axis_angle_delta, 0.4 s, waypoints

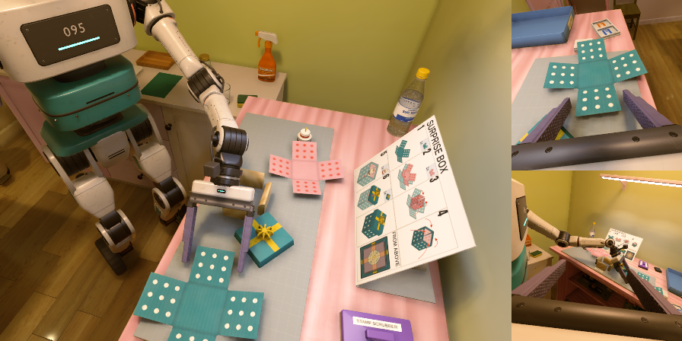R 281 -252 278, 49 84 -22, 87 -49 8, 128. L 694 -54 27, 43 -61 -67, -81 -58 0, 109. Base. Camera 968 -212 637, -48 49 -73, 70 71 2

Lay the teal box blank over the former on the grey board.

right position: 0.0 0.0 0.0
left position: 0.0 0.0 0.1; rotation: 0.45 -0.61 0.65 0.1; gripper: 8.2
base: 0.0 0.0 0.0
